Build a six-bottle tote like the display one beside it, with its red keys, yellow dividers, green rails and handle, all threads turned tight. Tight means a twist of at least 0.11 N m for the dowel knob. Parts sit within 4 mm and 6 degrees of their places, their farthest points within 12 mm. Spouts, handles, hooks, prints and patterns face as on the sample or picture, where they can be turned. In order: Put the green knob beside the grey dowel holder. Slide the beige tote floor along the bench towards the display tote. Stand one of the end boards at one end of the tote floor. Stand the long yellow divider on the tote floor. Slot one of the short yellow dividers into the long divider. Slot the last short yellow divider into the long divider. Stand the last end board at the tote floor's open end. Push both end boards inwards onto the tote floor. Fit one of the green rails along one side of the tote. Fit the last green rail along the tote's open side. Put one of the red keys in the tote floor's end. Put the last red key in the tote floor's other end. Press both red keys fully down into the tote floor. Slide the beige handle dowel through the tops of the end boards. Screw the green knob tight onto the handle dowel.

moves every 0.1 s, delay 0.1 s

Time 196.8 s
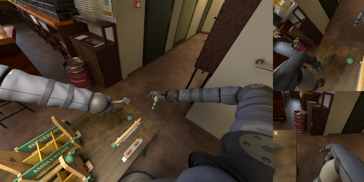C546 R525651374455589492477497597072t515488623i516605623m506543574r490541566l479539559e607568313 L461618331496600497517497402022t515472625i524435625m506434625r490460566l478461560e408519283

hold
hold
hold
Li500499500
Lt499506501i499492502m500505497
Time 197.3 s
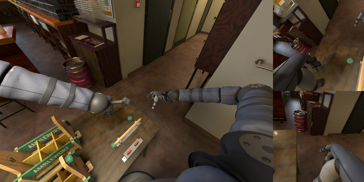C546 R525651374455589492477497597072t515488623i516605623m506543574r490541566l479539559e607567313 L461618331496600497517497402022t515472625i524435625m506434625r490460566l478461560e411516283

Lt499519502i497478503m499518482
Lt500532500i496468500m499522464
Lt500533497i493469496m500515458
Lt501523496m501504472
Lt500512497i495491497m501501487
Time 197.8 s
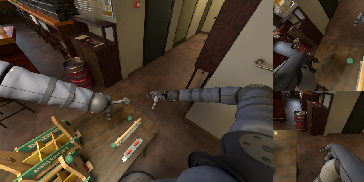C546 R525651374455589492477497597072t515488623i516605623m506543574r490541566l479539559e607567313 L461618331496600497517497402062t515505625i518399626m505457585r490460566l478461560e411516283

Li498497499m501501494
Lm500500495
hold
hold
hold
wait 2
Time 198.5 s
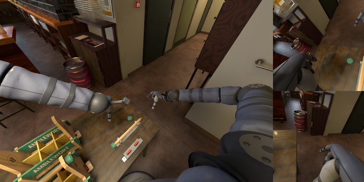C546 R525651374455589492477497597072t515488623i516605623m506543574r490541566l479539559e607568313 L461618331496600497517497402072t515513623i515394624m506456574r490460566l478461560e411516283

L505505494500503497500t500488502i500507502e490510500
L510511488500507494500t500484502i500512502e479523500
L513516483500510491500t500485501e469536498
L515518482500511489500t500490500i500512500e470538496
L518520482499513488500t500491500i500511500e477533496
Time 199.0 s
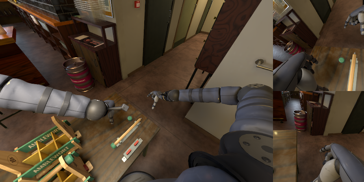C546 R525651374455589492477497597072t515488623i516605623m506543574r490541566l479539559e606568313 L466623325505600496506496400051t515497625i515406626m506456574r490460566l478461560e403525282

L520520483499514488500t500488500i500511500e482529496
L520520484499513488500i500511500e485529496
L519521485498513488500t500496500i500504500e489527497
L518521487498514488500t500501500i500502500
L518521488497514488500t500500499i500504499
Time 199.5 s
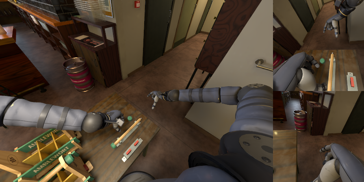C546 R525651374455589492477497597072t515488623i516605623m506543574r490541566l479539559e606568313 L477634317525596490480495402032t515485625i515420626m506456574r490460566l478461560e394541281

L517521489497513489500t501490498i501513498m500500498r500500498l500500498
L517521490497513489500t500498500i500503500m501500500r499500500l501500500
L517522491496514489500t501490499i501509499m500500498r500500499l501500499
L517523491496514489500t499504501i499494501m500500501r500500501l500500501
L516523492496513489500r500500501
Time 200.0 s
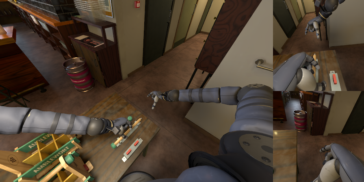C546 R525652374455589492477497597072t515488623i516605623m506543574r490541566l479539559e607568313 L487646311540588475455496411021t516479624i516429625m506456573r490460565l479461559e394554281

L515524492495513489500
L514523493495513489500t500502500
L513522493495512490500
L510518494496509493500e515519505
L507513496497506495500e510516502
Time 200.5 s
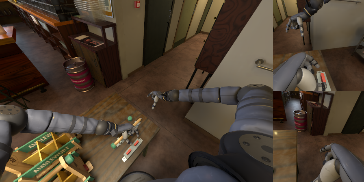C546 R525652374455589492477497597072t515488623i516605623m506543574r490541566l479539559e606568313 L495658306548577458435499424029t515483625i515423625m506456574r490460566l478461559e403564286

L503507498498503497500e507508502
hold
hold
L500499500501500500500
hold
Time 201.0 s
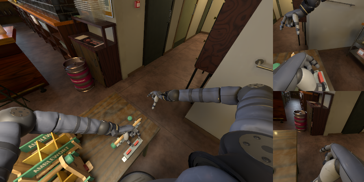C546 R525651374455589492477497597072t515488623i516605623m506543574r490541566l479539559e607568313 L496660305549574454432500427029t515483624i515423625m506456574r490460566l478461559e407568287

L500500499500500500500
hold
L500500500
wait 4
L499506500
L500513500
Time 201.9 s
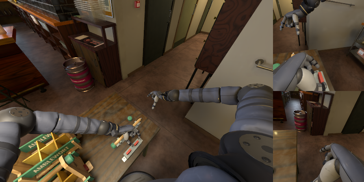C546 R525651374455589492477497597072t515488623i516605623m506543574r490541566l479539559e607568313 L496660305549574454432500427029t515483624i515423625m506456574r490460566l478461559e407568287

L500516499e500517495
L500513499
L499508500
hold
hold
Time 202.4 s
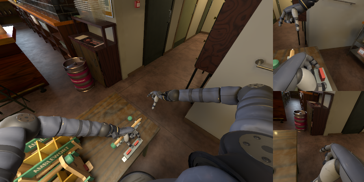C546 R525651374455589492477497597072t515488623i516605623m506543574r490541566l479539559e607568313 L496666305549574454432500427029t515483624i515423625m506456574r490460566l478461559e407575285

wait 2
Lt500494500i500505500
hold
Li500505500
Lt500495500i500505500
Lt500496500i500505500
